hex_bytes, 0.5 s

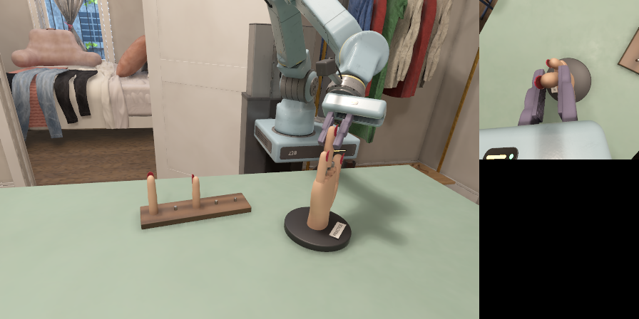R 163 171 497, -40 71 -58, -82 0 57, 15. Camera 1178, 2 40 92, 100 -4 0

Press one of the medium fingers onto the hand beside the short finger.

7AD80B83981E7FF7E3FF8
